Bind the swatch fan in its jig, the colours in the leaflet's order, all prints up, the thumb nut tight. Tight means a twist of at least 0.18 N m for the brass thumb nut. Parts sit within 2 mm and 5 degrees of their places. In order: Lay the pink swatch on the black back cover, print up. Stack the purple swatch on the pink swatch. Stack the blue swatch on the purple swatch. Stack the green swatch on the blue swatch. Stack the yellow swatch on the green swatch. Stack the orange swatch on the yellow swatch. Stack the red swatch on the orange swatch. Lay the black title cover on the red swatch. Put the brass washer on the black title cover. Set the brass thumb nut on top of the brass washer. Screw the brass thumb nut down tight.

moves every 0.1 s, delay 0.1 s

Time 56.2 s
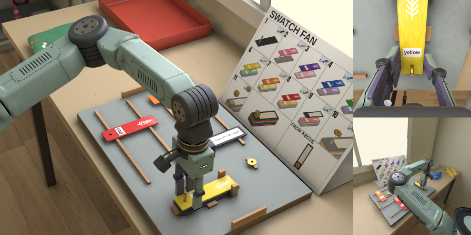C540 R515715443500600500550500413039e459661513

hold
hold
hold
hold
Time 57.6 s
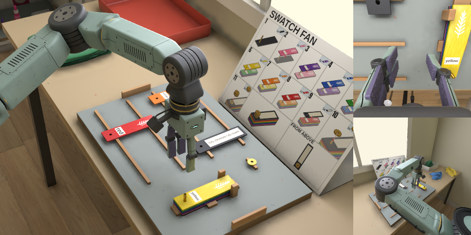C540 R510708471500600500550500413049e440660530

R490498553
R491499554
R491500554
R490501553
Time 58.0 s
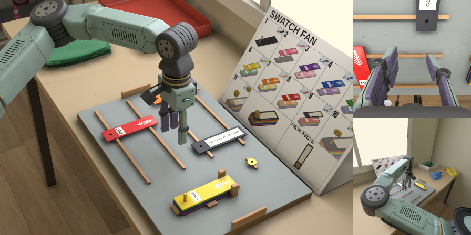C540 R506707493500600500550500413049e428662538

R490501553500499500500
R491502552
R491503552
R490505551
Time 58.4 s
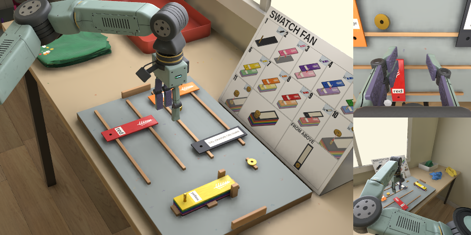C540 R502707515500600499550499414049e417665543

R490506550
R492507545
R494508536
R496510524
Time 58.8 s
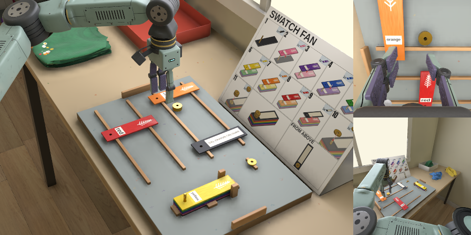C540 R499710534500600499550499414049e410668546

R497510513
R499507505
R500502501
hold
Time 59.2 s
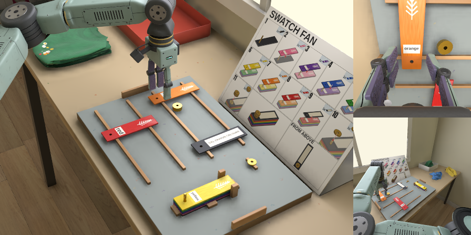C540 R498713540500600500551500414049e409670546

hold
R500506500
R500512501
R500512501
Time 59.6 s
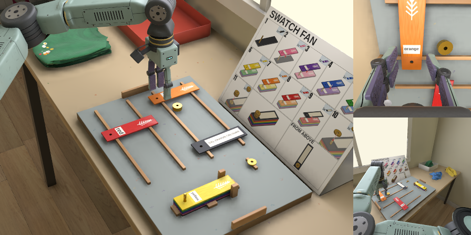C540 R498715540500600500551500414049e409671546

R501506500
R500502500
R500501500
R500501500500500500481
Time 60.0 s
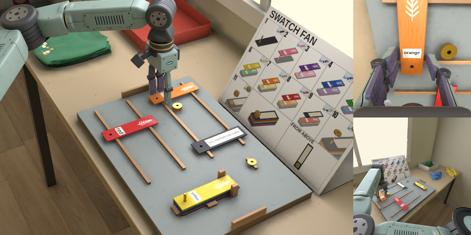C540 R498717540500600500551500414049e409671547

hold
hold
hold
hold
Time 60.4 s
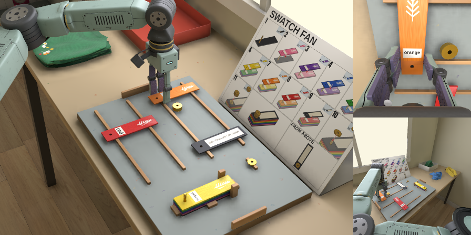C540 R498717540500600500551500414040e409671547

hold
hold
hold
hold
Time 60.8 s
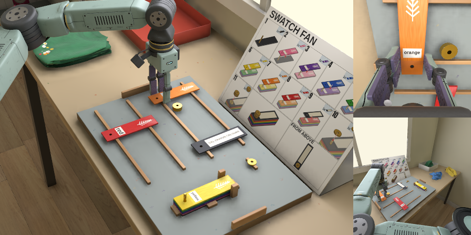C540 R498717540500600500551500414039e409671547

hold
R500493498
R501484494
R503476482
R506475468
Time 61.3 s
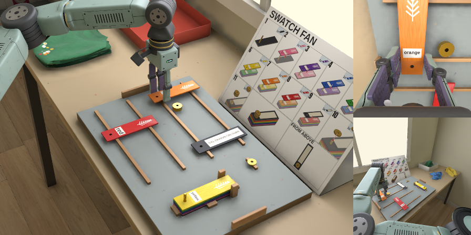C540 R498714539500600500551500414039e409670546

R508478457
R510483450
R510487446
R510490447
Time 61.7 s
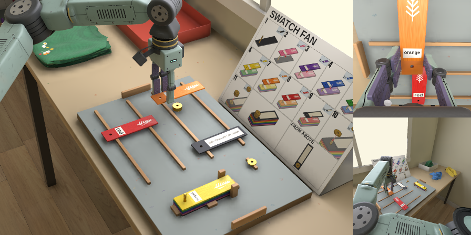C540 R502705520500600500551500414039e418663542

R510493446
R510495447
R510496445
R510497446
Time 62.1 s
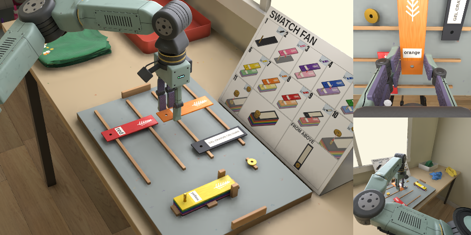C540 R506702497500600500551500414039e429659537

R510498445
R510499445
R510500446
R510502446
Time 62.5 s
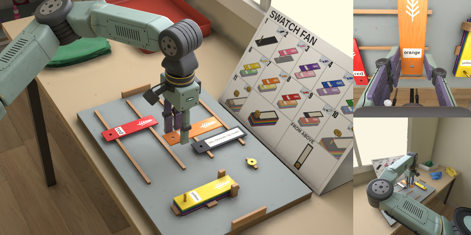C540 R510701474500600500551500414039e442656527

R510503447
R509505449
R508506455500500500500
R507508462
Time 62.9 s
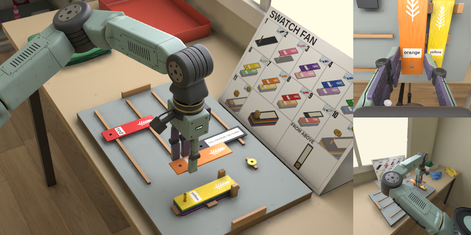C540 R514702452500600500551500414039e454655516

R505510476
R502511487
R501507495
hold
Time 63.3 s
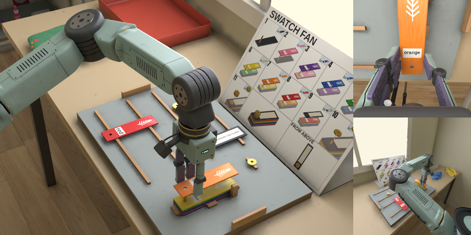C540 R515707443500600501551501414039e458657511

hold
R500500501
hold
hold
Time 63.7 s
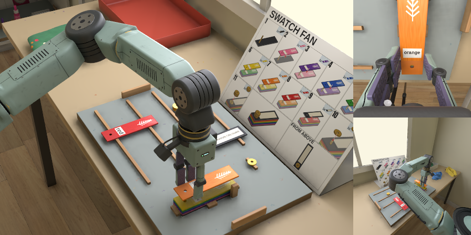C540 R516707443500600500551500414039e458657512

R500501500
R500503500
R500505500
R500506500
R500506500
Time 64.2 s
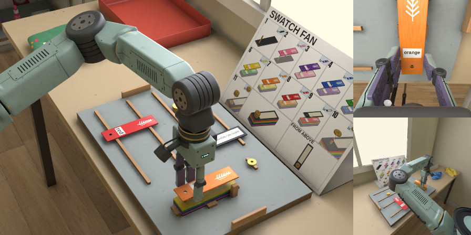C540 R516708443500600500551500414039e458658512

R500505500
R500505500
R499505500
R499505500
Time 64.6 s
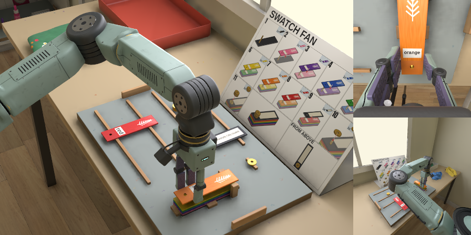C540 R516710443500600500551500414039e458659512

R500505500
R501506500
R500506500
R500505500
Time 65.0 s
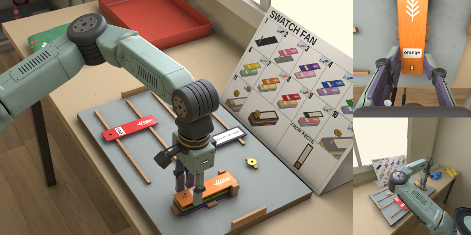C540 R516713443500600500551500414039e458660512

R500503500
R500502500
hold
hold
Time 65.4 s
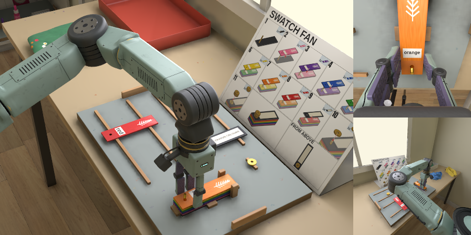C540 R516714443500600500551500414039e458660513

hold
R500500500500500500510
hold
hold
hold
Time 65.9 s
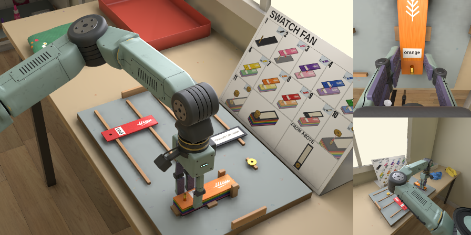C540 R516714443500600500551500414046e458660513

hold
hold
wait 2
R500491500
R499482502
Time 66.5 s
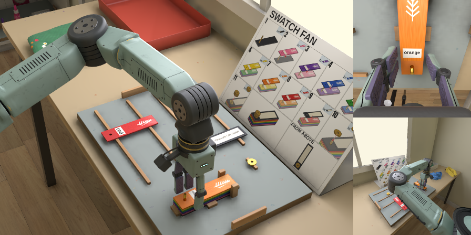C540 R516713443500600500551500414049e458660513

R491476511
R482477523
R472483535
R468490541
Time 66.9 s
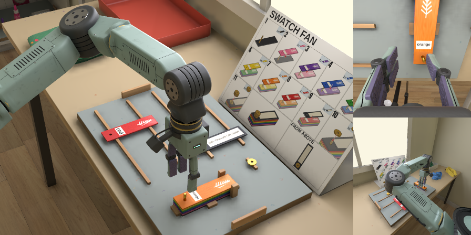C540 R509704452500600500551500414049e450656519

R465495544e457497535
R465498544
R465500544
R464502545
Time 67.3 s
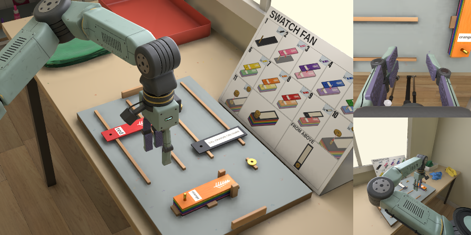C540 R494702470501600500551500414049e432656534

R464504545
R464506545
R466508543
R466511543500500501500e445508515
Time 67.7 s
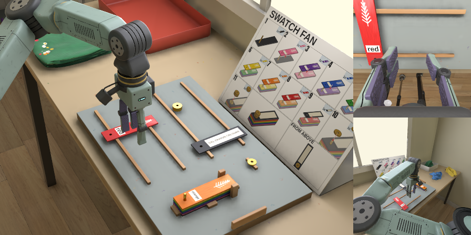C540 R480705488501600500551500414049e411662544

R471514536e449499508
R477517528e459501505
R486517517
R493515509
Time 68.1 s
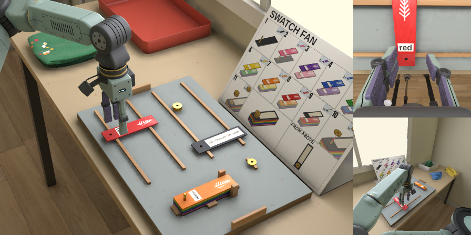C540 R470711500500600500551500414049e393664547

R498508503
hold
hold
R500507501
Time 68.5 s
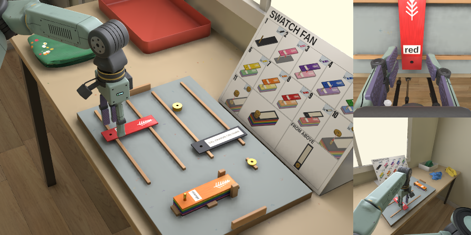C540 R469713501500600500550500414049e393665547

R500513501
R500512501
R500506500
R499502500
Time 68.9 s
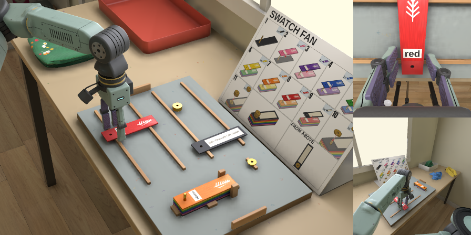C540 R469717501500600500551500414049e393667548

hold
R499501500500500500490
R499501500500500500490
R500501500500500500490
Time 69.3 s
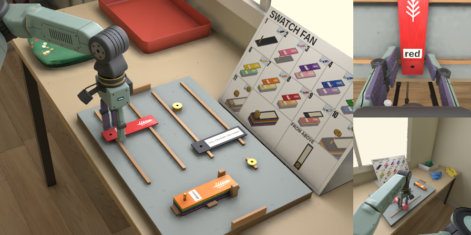C540 R469717501500600500551500414044e392667548

R500502500500500500486
hold
hold
hold
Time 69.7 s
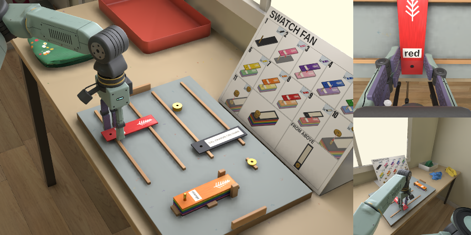C540 R469717501500600500551500414039e392667548

hold
hold
hold
R501493499
R503484496
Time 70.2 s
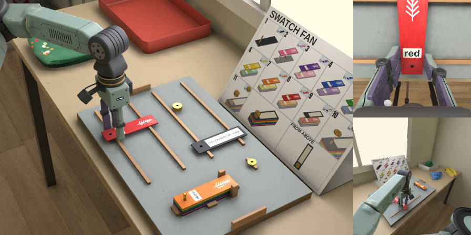C540 R469717501500600500551500414039e392666548

R511476486
R519473476
R527476467
R531481461
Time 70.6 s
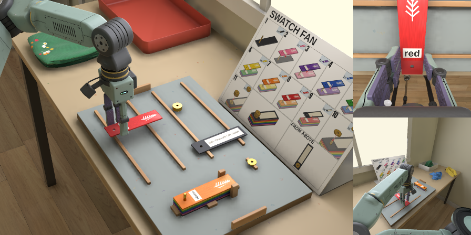C540 R475707494500600500551500414039e404659544

R533487458
R533491458
R535493456
R534495457
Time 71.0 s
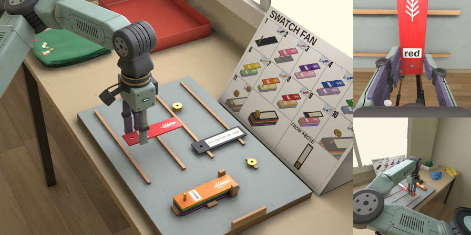C540 R489702477499600501551501414039e425653535

R534498457e544491471
R534500457499501499500e543496470
R535502456e548510469
R534505459e544514469
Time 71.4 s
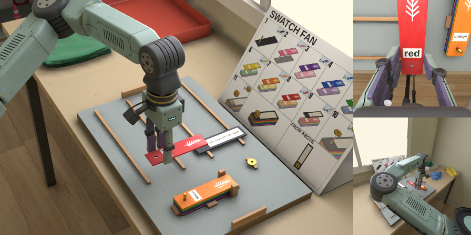C540 R503701459499600500550500413039e445652523

R530508464e536511470
R524510470
R515511481
R508512491
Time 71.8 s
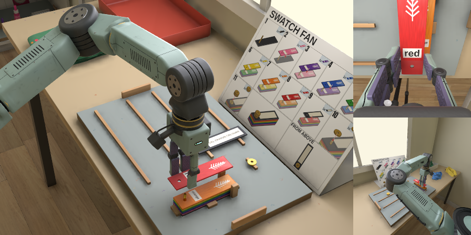C540 R514704445499600500550500413039e457655512

R504508497
R501503499500500500500
R500500500
hold
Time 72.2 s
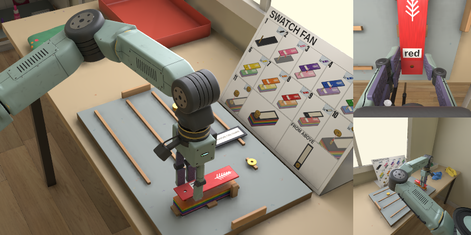C540 R515707443500600500550500413039e458656512

hold
R500502500
R500504500
R500506500
R500506500
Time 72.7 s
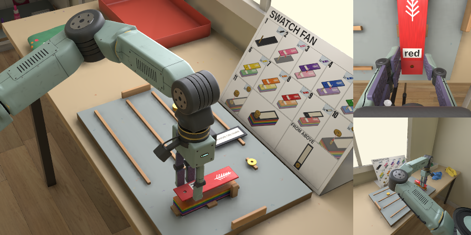C540 R515708443500600500550500413039e458657512

R500506500
R500506500
R500506500
R500506500
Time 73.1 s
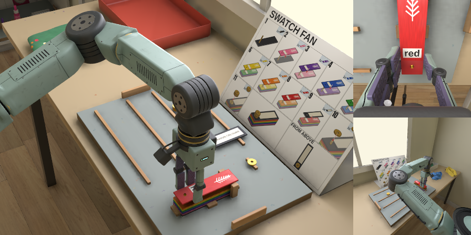C540 R516710443500600500550500413039e458658512

R500505500
R500505500
R500504500
R500503500
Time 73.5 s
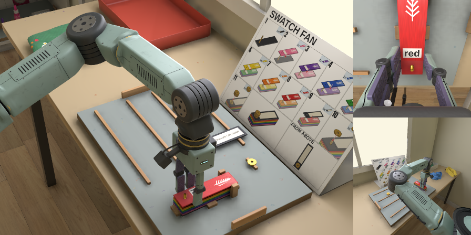C540 R516713443500600500550500413039e458659512

hold
hold
hold
R500500500500500500510
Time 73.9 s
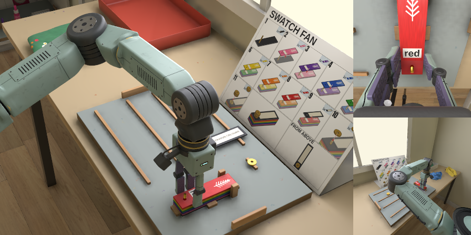C540 R516713443500600500550500413039e458659513

hold
hold
hold
hold
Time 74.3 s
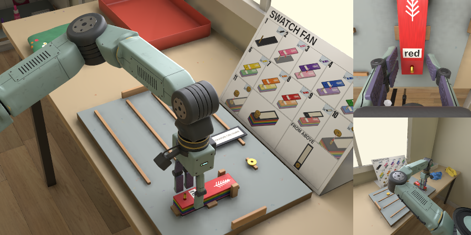C540 R515713443500600500550500413049e458659513

hold
R501494504
R502489510
R505488522
R507491533
R510494542
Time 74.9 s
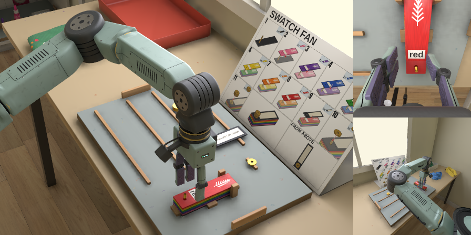C540 R517709449500600500550500413049e455658516

R511496547
R511499549
R512501549
R512503548
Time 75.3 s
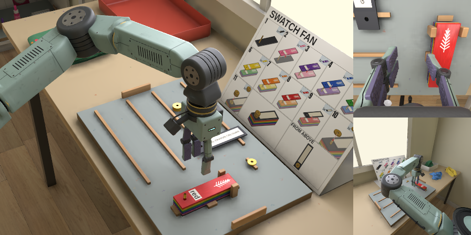C540 R521708469500600499550500413049e449660523

R510505545
R508507539501499500500
R507509531
R505510520
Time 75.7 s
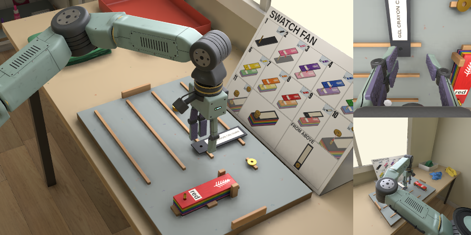C540 R525710486500600500550500414049e446663527

R503510510
R501506504
hold
hold
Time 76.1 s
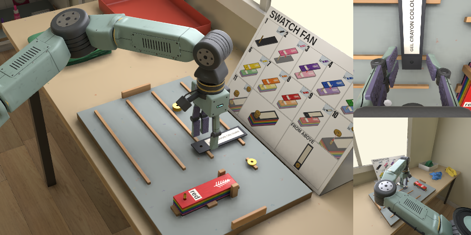C540 R526713490500600500551500414049e445664528

R500506500
R500512501
R500512502
R500507501
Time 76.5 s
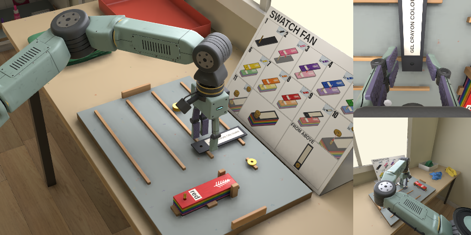C540 R526717491500600500551500414049e445666528

hold
hold
R500502500500500500481
hold
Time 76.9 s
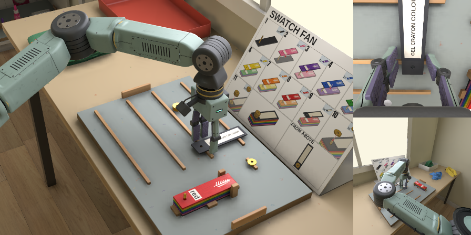C540 R526717491500600500551500414049e445666528

hold
hold
hold
R500502500
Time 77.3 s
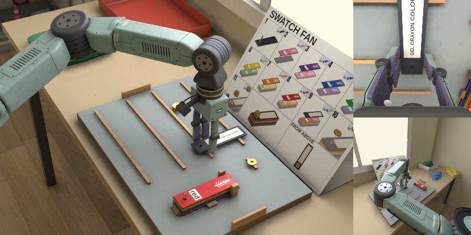C540 R526717491500600500551500414039e445666528

hold
hold
hold
hold
R500494499
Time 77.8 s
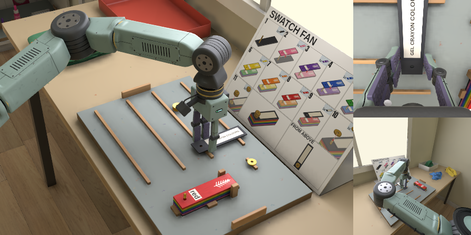C540 R526717491500600500551500414039e445666528

R499485496
R497475486
R494472473
R491475460
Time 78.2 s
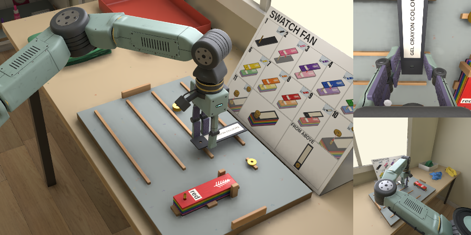C540 R525709485500600500551500414039e446661526

R489481453
R489487450
R488492448
R488497449
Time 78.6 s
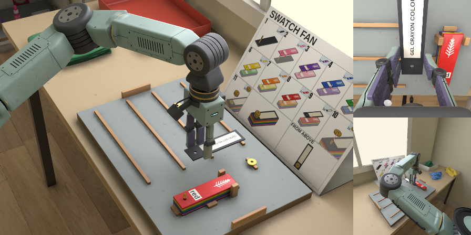C540 R520703465500600501551501414039e451657520

R489500450
R490503456
R492507464
R495510477
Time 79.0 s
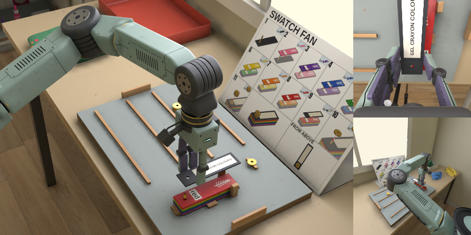C540 R516704446500600501551500414039e456655513

R497510488
R499507496
hold
R500500500
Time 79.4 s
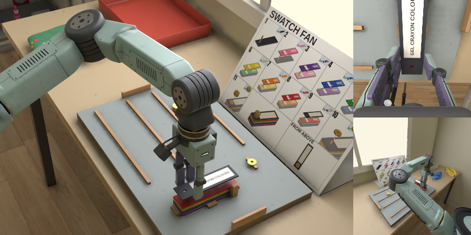C540 R516707443500600500551500414039e458657512

hold
R500500500
R500502500
R500504500
R500505500
R500505500
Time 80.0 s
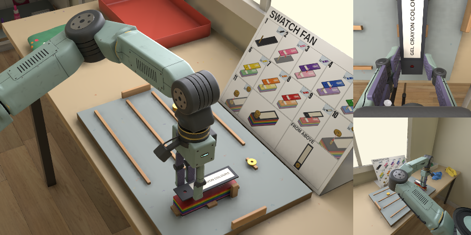C540 R516708443500600500551500414039e458657512

R500505500
R500505500
R500505500
R500505500
